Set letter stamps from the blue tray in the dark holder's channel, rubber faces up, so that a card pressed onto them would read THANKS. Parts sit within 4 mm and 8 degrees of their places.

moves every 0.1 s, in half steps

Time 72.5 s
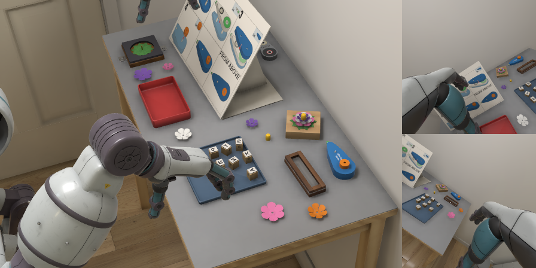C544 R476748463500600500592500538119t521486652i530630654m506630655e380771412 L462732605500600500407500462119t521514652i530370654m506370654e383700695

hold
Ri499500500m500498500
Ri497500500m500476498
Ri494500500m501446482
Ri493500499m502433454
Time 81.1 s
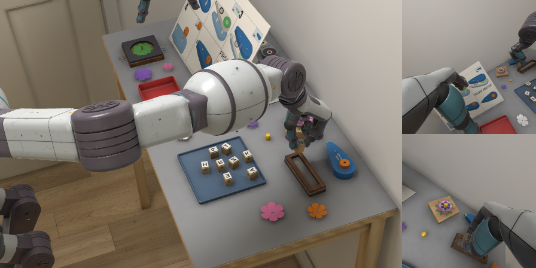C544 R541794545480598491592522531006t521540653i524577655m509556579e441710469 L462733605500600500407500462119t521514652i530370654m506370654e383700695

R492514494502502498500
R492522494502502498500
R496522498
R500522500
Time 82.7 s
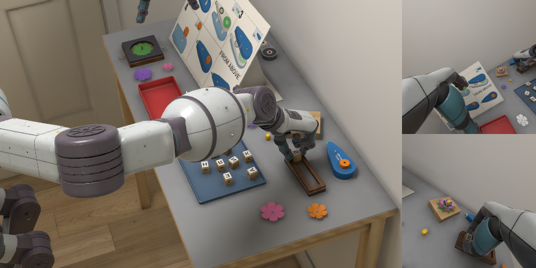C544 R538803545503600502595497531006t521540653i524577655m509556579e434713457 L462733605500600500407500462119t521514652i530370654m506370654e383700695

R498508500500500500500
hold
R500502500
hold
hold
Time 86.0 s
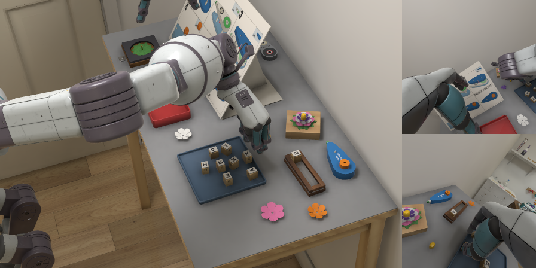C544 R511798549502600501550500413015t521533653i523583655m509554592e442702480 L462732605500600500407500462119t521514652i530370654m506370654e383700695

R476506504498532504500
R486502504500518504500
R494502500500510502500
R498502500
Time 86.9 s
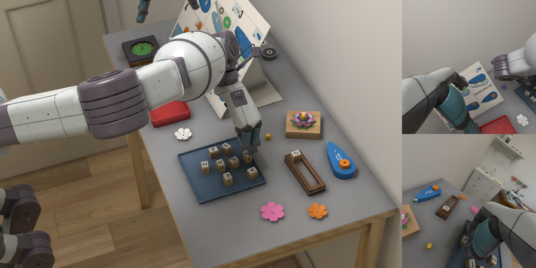C544 R507798550500600501534500406015t521533653i523583655m509554592e444703483 L462732605500600500407500462119t521514652i530370654m506370654e383700695

R500514492
R500524494
R500526498
R500524500
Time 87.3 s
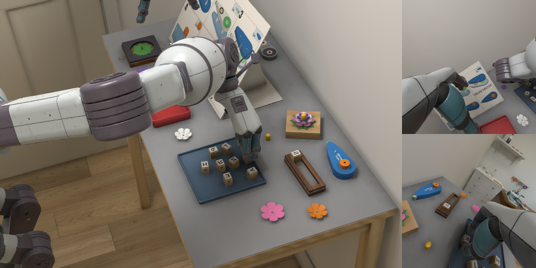C544 R507803549500600500535500406015t521533653i523583655m509554592e445704483 L462733605500600500407500462119t521514652i530370654m506370654e383700695

R500518500
R500512500
R500506500
hold
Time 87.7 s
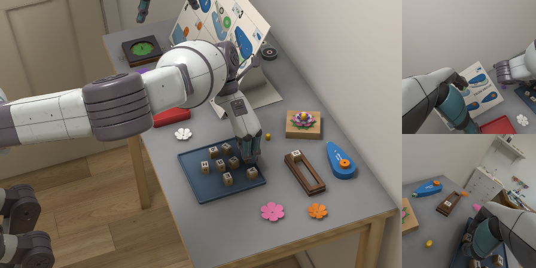C544 R507805549500600500535500406015t521533653i523583655m509554592e446705484 L462732605500600500407500462119t521514652i530370654m506370654e383700695

R500502500
hold
hold
Rt500501500i500498500
Rt501505500i501494500
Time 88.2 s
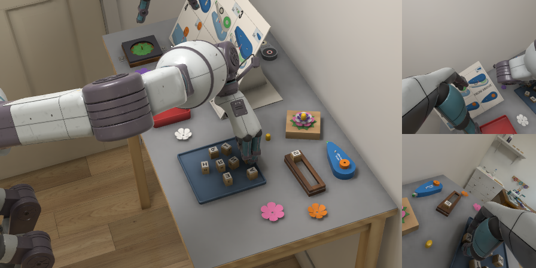C544 R507806549500600500535500406014t521533653i523582655m509554592e446705484 L462733605500600500407500462119t521514652i530370654m506370654e383700695

hold
Rt500504500i500494500
Rt500504500i501495500
Rt500501499i500497499
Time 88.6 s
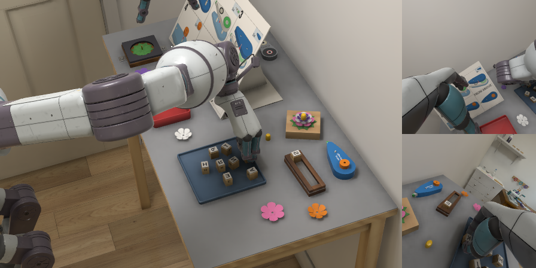C544 R507805549500600500535500406008t521537653i524577655m509554592e446705484 L462732605500600500407500462119t521514652i530370654m506370654e383700695

Rt501507498i501493497m500500498
Rt501512497i502488496m500499496
R500498500t501514496i502488496
R500494500m500500496
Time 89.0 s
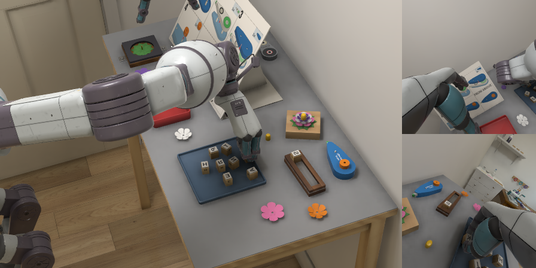C544 R507805549500600500535500406005t521539653i524576654m509554589e446705484 L462733605500600500407500462119t521514652i530370654m506370654e383700695

R500488500i502487496m500500496
R500478500m500500496
R500470500m500500496
R500466500
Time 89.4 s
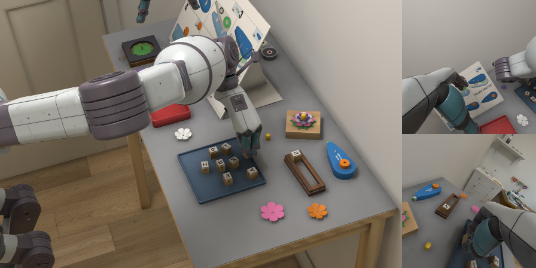C544 R507800549500600500535500406005t521539652i524576654m509554584e445703483 L462733605500600500407500462119t521514652i530370654m506370654e383700695

R502466500500498502500t502512497m500500496
R510474498502488502500
R520480494502476502500
R534484490504456504500m500501498e483510452
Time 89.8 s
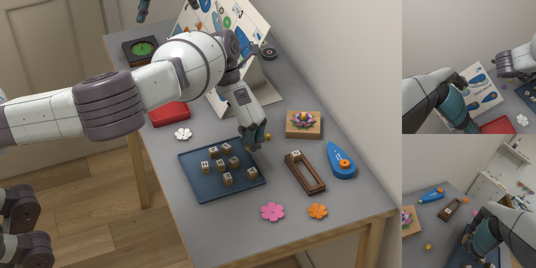C544 R510795548498600501546501411006t521539653i524576654m509554581e443702480 L462733605500600500407500462119t521514652i530370654m506370654e383700695

R548486485508440506500
R558492483510428508500
R564498481508422508500
R566500483508420508500
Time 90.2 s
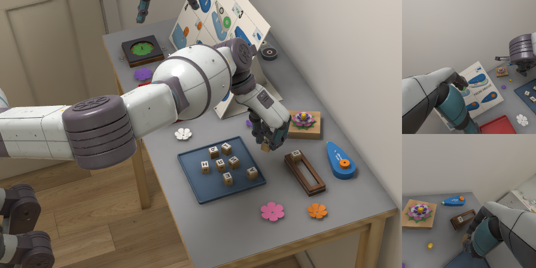C544 R521794545490599503584510446006t521539653i524576654m509555579e439706468 L462732605500600500407500462119t521514652i530370654m506370654e383700695

R566502483508420508500
R564502483506420510500
R562502483504422510500e504542478
R558500487502430508500e510540490
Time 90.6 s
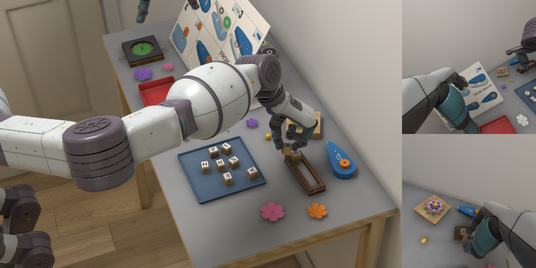C544 R534794542481598497598519499006t521539653i524576654m509555579e438714462 L462732605501600500407501462119t521514652i530370654m506370654e383700695

R550502489502438508500
R538500494502452506500
R526500494502468504500
R514498498500482500500
